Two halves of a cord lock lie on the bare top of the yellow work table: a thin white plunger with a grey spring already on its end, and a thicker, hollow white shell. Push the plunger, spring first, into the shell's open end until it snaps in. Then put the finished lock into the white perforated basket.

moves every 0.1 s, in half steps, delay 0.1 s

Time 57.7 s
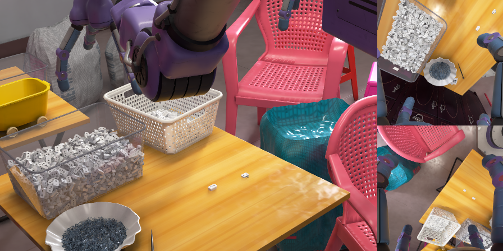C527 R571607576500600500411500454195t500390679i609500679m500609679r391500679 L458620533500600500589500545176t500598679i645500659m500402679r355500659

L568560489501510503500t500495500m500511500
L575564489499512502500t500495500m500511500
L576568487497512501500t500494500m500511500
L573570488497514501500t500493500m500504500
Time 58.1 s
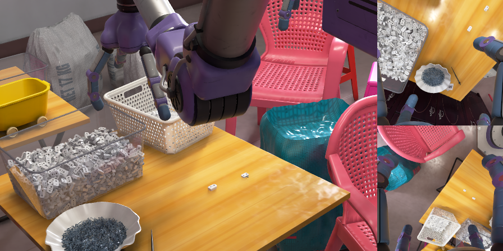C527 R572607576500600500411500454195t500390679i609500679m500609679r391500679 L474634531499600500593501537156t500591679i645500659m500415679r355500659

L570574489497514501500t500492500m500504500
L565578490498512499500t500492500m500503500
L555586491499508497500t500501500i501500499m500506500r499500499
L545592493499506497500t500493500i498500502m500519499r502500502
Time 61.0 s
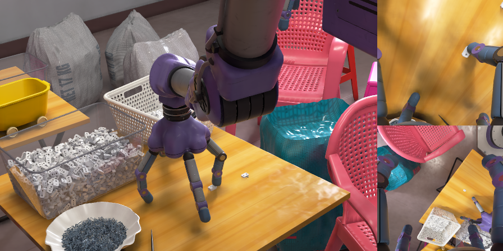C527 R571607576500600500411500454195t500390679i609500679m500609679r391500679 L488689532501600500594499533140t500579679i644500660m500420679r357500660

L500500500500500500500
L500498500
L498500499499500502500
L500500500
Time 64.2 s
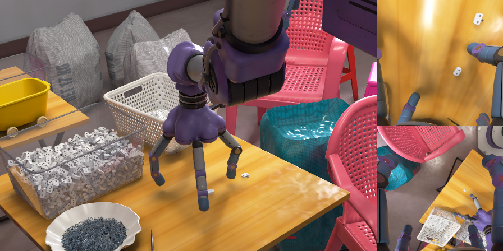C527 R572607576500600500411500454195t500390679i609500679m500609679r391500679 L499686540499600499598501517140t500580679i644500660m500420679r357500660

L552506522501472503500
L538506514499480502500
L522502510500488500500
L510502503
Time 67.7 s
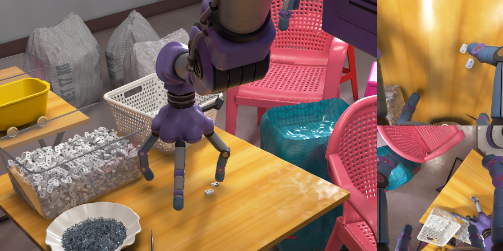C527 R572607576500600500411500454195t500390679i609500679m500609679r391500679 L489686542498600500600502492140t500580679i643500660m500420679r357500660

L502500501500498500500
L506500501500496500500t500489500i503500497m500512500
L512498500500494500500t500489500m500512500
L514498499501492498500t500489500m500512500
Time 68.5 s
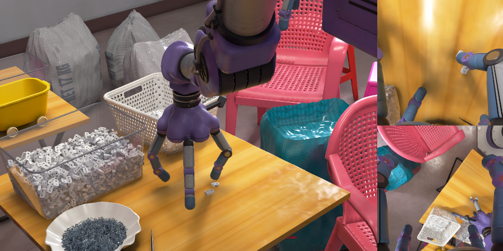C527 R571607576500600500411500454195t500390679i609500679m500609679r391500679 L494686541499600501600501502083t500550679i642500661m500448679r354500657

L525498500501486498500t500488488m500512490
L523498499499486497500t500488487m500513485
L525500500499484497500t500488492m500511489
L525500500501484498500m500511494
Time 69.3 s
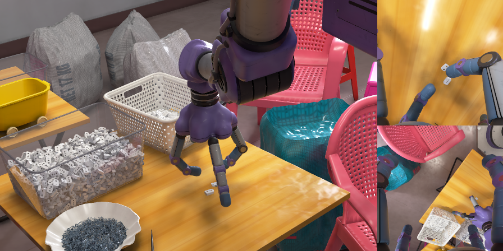C527 R571607576500600500411500454195t500390679i609500679m500609679r391500679 L504685541500600501597500523034t500528663i642500661m500475663r354500657

L510500499501494498500t500500498i503500498m500507497r502500502
L507500499500496500500t500497500i504500496m500501500r499500500
L505500498t500496498i503500498m500504498r502500502
Lt500493497i496500503m500506496r506500505
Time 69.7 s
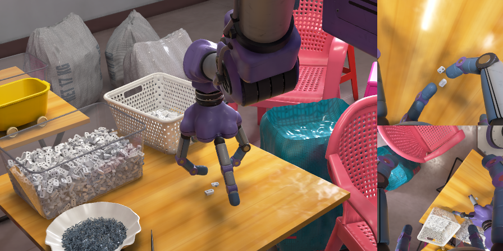C527 R572607576500600500411500454195t500390679i609500679m500609679r391500679 L506685541501600501596499527028t500526662i644500659m500478662r354500657

L500500500t500500499i501500499m500501500r501500500
Lt500500501i501500499m500497502r495500496
Li503500497r495500496
Lt500500502i505500496m500496502r495500496
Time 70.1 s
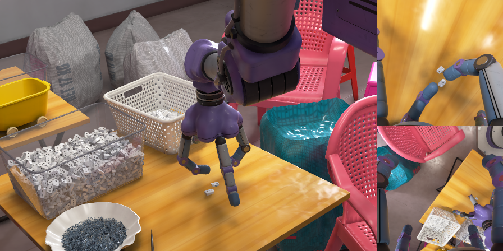C527 R572607576500600500411500454195t500390679i609500679m500609679r391500679 L506685541501600501596499527025t500524662i642500661m500479661r359500662

L500504500500498500500i505500496r496500496
L501510503i505500496r497500497
L501520503
L500526504499500502500i501500499r496500496
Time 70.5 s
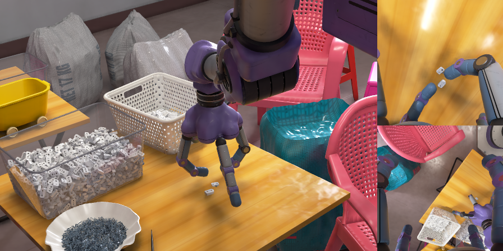C527 R571607576500600500411500454195t500390679i609500679m500609679r391500679 L506687541501600501596499528028t500524663i646500658m500476663r357500660

L500530504
L500528504i502500498
L502522501
L500514500500500500500r497500497
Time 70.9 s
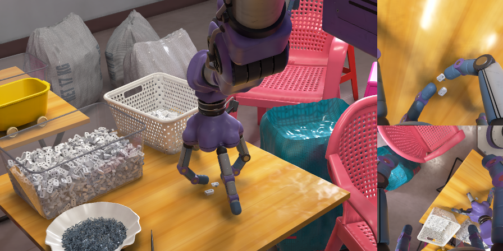C527 R571607576500600500411500454195t500390679i609500679m500609679r391500679 L506693542500600500596500528028t500524663i644500659m500476663r357500660

hold
hold
Lr495500496
hold
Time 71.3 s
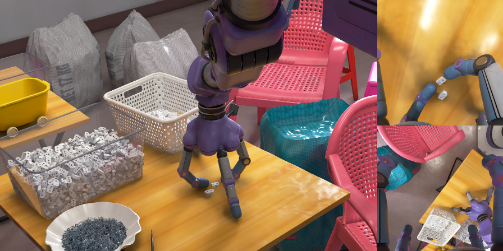C527 R571607576500600500411500454195t500390679i609500679m500609679r391500679 L506694542500600500596500528027t500523663i644500659m500476663r358500661

Lt500495500i502500498m500505500r497500497
hold
Lt500495500
Lt500495500m500505500
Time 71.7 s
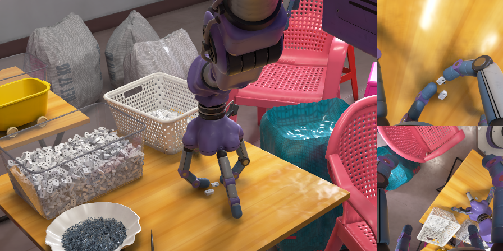C527 R571607576500600500411500454195t500390679i609500679m500609679r391500679 L506694542500600500596500528019t500519663i644500660m500480663r354500658

Lt500495500m500505500
Lt500495500
Lt500498500m500501500
Lt500499499i501500499m500502498r502500502
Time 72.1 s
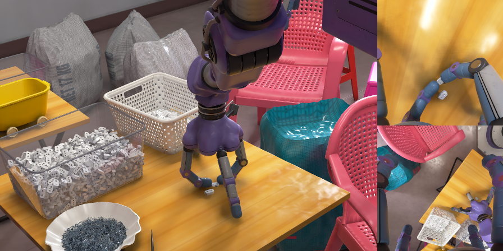C527 R572607576500600500411500454195t500390679i609500679m500609679r391500679 L506694542500600500596500528011t500514663i643500660m500484663r354500658

Li499500501r506500505
Lt500500499i498500502r508500506
Li498500502r507500506
Lr506500504
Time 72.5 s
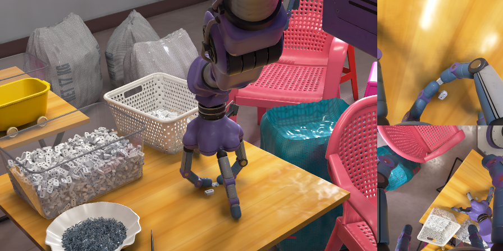C527 R571607576500600500411500454195t500390679i609500679m500609679r391500679 L506694542500600500596500528011t500515662i641500662m500484662r361500663

hold
hold
L497498501i499500500r503500503
L496494500500498500500
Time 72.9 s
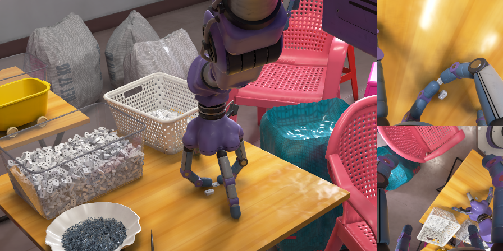C527 R572607576500600500411500454195t500390679i609500679m500609679r391500679 L506694542500600500596500528011t500515662i639500664m500484662r363500665

L492494498500492500500
L490496497500488500500r501500501
L485500494500482500500r499500499
L484500491500480500500r498500498
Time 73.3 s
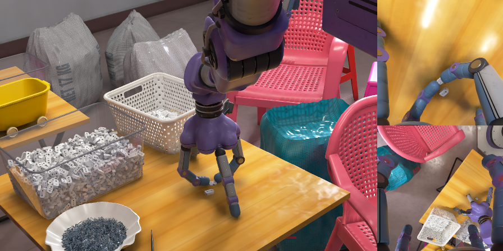C527 R571607576500600500411500454195t500390679i609500679m500609679r391500679 L504693541500600500593500537011t500515662i634500668m500484662r365500667

L484502487500484500500
L486504483500490500500r501500500
L490504485r502500501
L495504488
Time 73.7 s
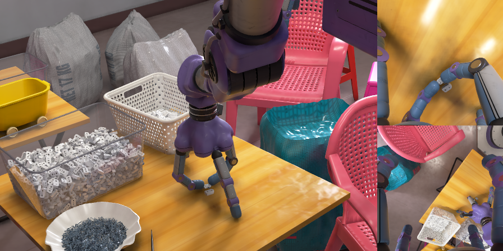C527 R571607576500600500411500454195t500390679i609500679m500609679r391500679 L501693538500600500590500544011t500515662i634500667m500484662r365500666

Lr501500501
Lm500501500
hold
Lt500499499
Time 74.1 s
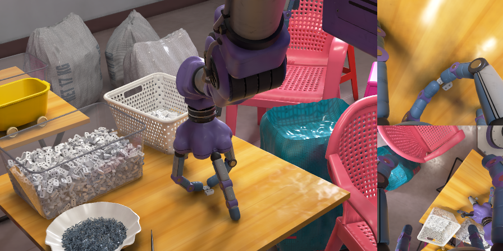C527 R572607576500600500411500454195t500390679i609500679m500609679r391500679 L501693538500600500590500544011t500515662i634500667m500484662r365500666

hold
L502502496500502500500m500502499
L502502492500504500500
L503502490500504500500t500499500
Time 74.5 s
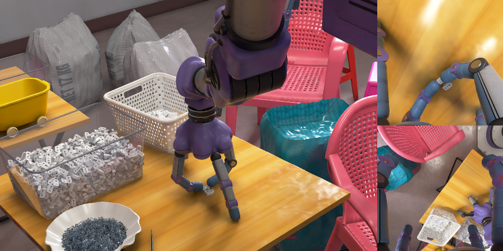C527 R571607576500600500411500454195t500390679i609500679m500609679r391500679 L501693537500600500590500543011t500515662i634500667m500484663r365500666

L505502491
L504504493
L503504495
L503504495
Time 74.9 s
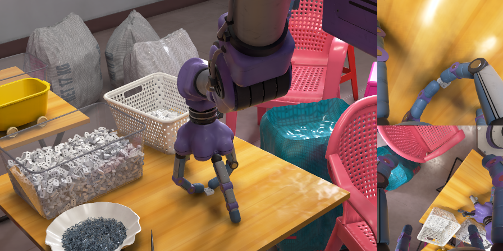C527 R572607576500600500411500454195t500390679i609500679m500609679r391500679 L501693536500600500591500542011t500515663i635500667m500484663r365500666

hold
L503504495
L503504495
L505504496
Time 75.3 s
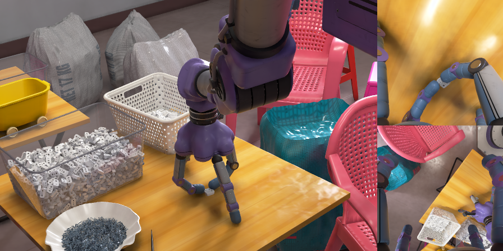C527 R572607576500600500411500454195t500390679i609500679m500609679r391500679 L502693535500600500591500542011t500515663i635500667m500484663r365500666

L505504496
L503506495
L503506495
L503506495
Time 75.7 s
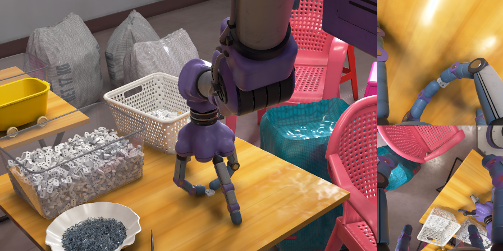C527 R572607576500600500411500454195t500390679i609500679m500609679r391500679 L502693535500600500591500542011t500515663i635500667m500484663r365500666

L504506493
L504506493
L504506493
hold
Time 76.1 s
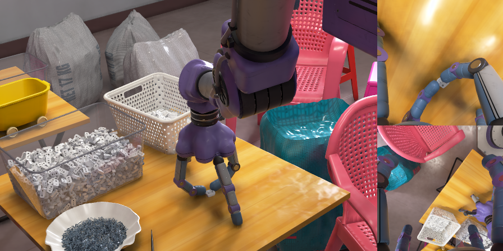C527 R572607576500600500411500454195t500390679i609500679m500609679r391500679 L502693534500600500591500542011t500515663i636500666m500484663r365500666

hold
hold
L500500500
hold
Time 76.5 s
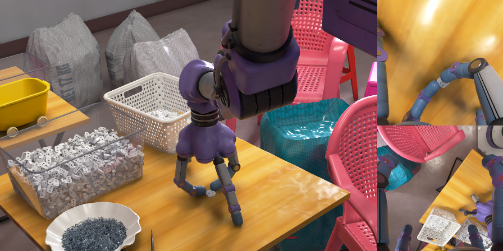C527 R572607576500600500411500454195t500390679i609500679m500609679r391500679 L502693534500600500591500542011t500515663i635500666m500484663r365500666

hold
hold
hold
L500500500
hold
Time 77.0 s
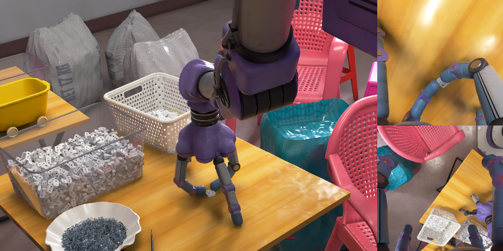C527 R571607576500600500411500454195t500390679i609500679m500609679r391500679 L502693534500600500591500542011t500515663i635500667m500484663r365500666

hold
hold
Li504500497
Li502500499m500501500
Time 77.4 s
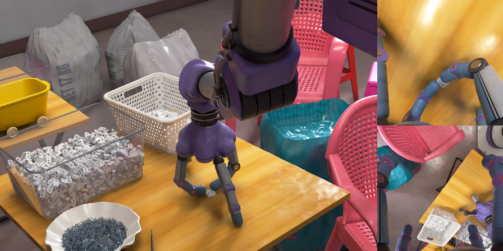C527 R571607576500600500411500454195t500390679i609500679m500609679r391500679 L502693534500600500591500542011t500515663i635500667m500484663r365500666

Lt500501500i501500500m500499500r501500500
Lt500503500i499500501m500497500r500501500
Lt500506500i499500501m500494500r499500500
Lt500513500i503500497m500488500r495500496
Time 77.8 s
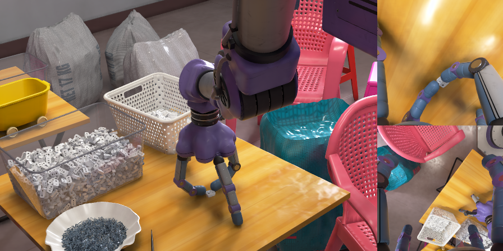C527 R571607576500600500411500454195t500390679i609500679m500609679r391500679 L502693534500600500591500542016t500517663i635500667m500482663r364501666

Li507500494r492499494
hold
Li509500493r497500497
Li506500495r495500496
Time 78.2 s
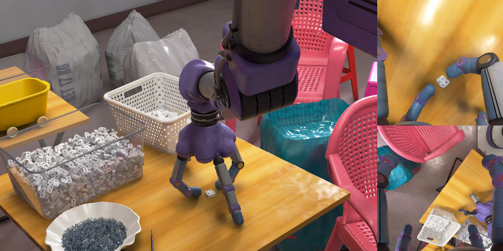C527 R571607576500600500411500454195t500390679i609500679m500609679r391500679 L502693534500600500591500542036t500528663i638500664m500472663r358500661

Li505500496m500499500r496500496
L502496496498494499500i505500496
L504492493495486497500
L505490491492478498500i504500496
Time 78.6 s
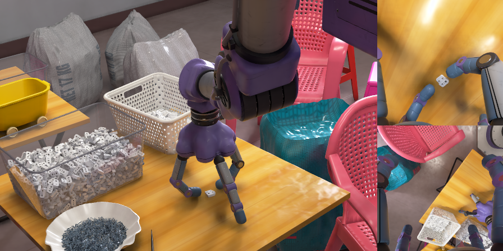C527 R571607576500600500411500454195t500390679i609500679m500609679r391500679 L503693533501600499588500547037t500528663i643500661m500471663r355500658

L504490493492472498500
L504494497494454499500i504500497
L500498500496434503500i505500496
L500500500498418504500i504500496
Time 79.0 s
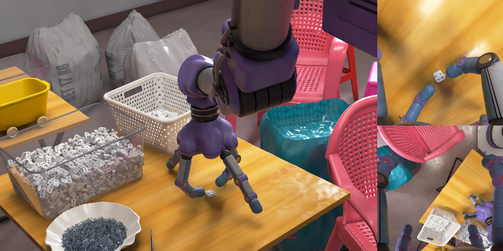C527 R571607576500600500411500454195t500390679i609500679m500609679r391500679 L503691532502600495567502574038t500528663i645500658m500471663r354500657

L501500498498408504500i501500499
L500500500497404505500
L499500502497404505500i503500497
L500500500498410504500i503500497
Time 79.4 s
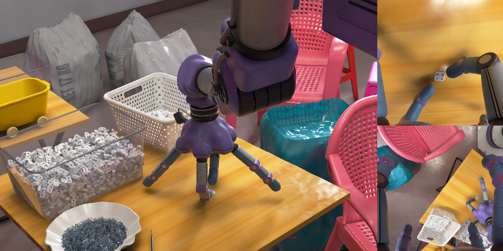C527 R572607576500600500411500454195t500390679i609500679m500609679r391500679 L503691532503600495503505600038t500528663i644500660m500471663r354500657

L500500500498420504500
L500504500498440504500
L500508500498462504500
L500512500499480502500
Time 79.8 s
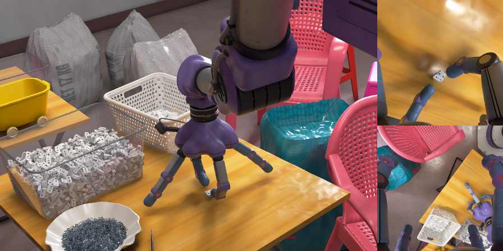C527 R572607576500600500411500454195t500390679i609500679m500609679r391500679 L503692532503600494457506590038t500528663i644500660m500471663r354500657

L500512500500492500500
L500508500
hold
hold
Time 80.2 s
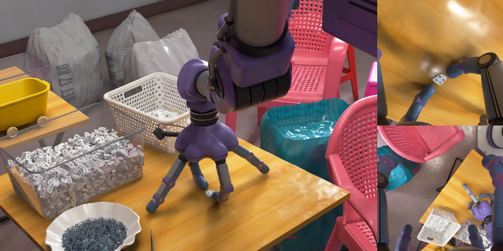C527 R571607576500600500411500454195t500390679i609500679m500609679r391500679 L503694532503600494454506589037t500528662i644500660m500471663r354500657

L500502500t500496501i502500498m500505500
L497504501
Lt500496501
Lt500496501m500505500
Lt500496500m500505500
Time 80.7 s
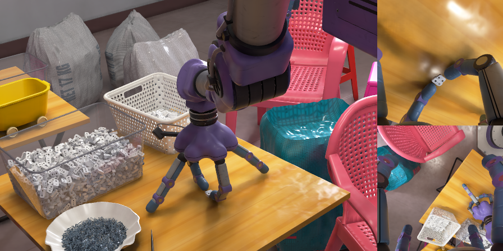C527 R572607576500600500411500454195t500390679i609500679m500609679r391500679 L503694532503600495454506589027t500523662i643500661m500476663r354500657

Lt500496500m500505500
Lt500496501m500505500
Lt500496501m500505500
Lt500496501m500505500
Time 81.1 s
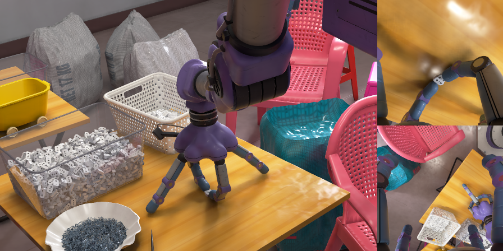C527 R571607576500600500411500454195t500390679i609500679m500609679r391500679 L503694532503600495454506589016t500517662i643500661m500482663r354500657

Lt500501500m500501499
Lt500498498i502500498m500505496r502500502
Li500500499r505500504
Lt500497498i499500500m500505497r506500505
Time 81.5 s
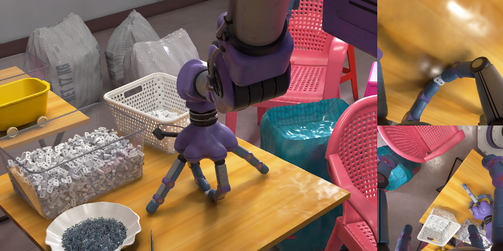C527 R572607576500600500411500454195t500390679i609500679m500609679r391500679 L503694532503600495454506589013t500516662i641500662m500484662r356500659

Lt500497499m500504499r506500505
Li502500498
L500504500m500503499r503500502
hold
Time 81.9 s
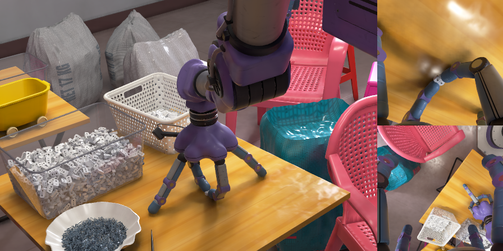C527 R572607576500600500411500454195t500390679i609500679m500609679r391500679 L503694532503600494454506589012t500516662i638500665m500484662r361500663

Lm500504498r502500501
hold
hold
L501506498
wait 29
L499508497
hold
hold
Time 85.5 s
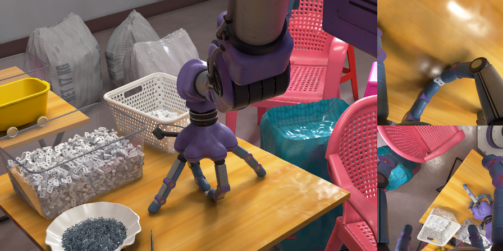C527 R572606576500600500411500454195t500390679i609500679m500609679r391500679 L503694532503600495454506589012t500515661i638500664m500484662r362500663

hold
hold
hold
hold
hold
hold
hold
hold
hold
hold
hold
hold
hold
hold
L500506496
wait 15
L499506497500498500500
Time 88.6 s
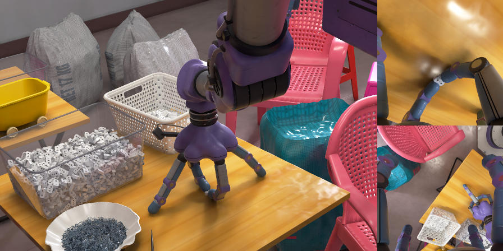C527 R572607576500600500411500454195t500390679i609500679m500609679r391500679 L503694532503600495454506589012t500516662i638500665m500484662r362500663

hold
hold
Li503500497
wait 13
L500506496498500499500
hold
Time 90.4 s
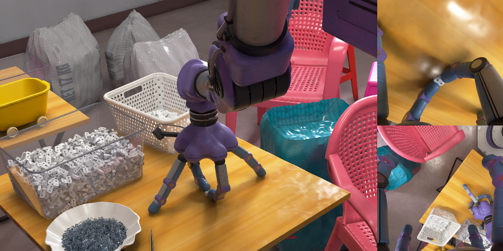C527 R572606576500600500411500454195t500390679i609500679m500609679r391500679 L503694532502600495454506588012t500516662i637500665m500484662r362500663

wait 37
Lm500503498
hold
hold
hold
hold
hold
hold
hold
hold
hold
hold
hold
hold
hold
Lt500497498
hold
hold
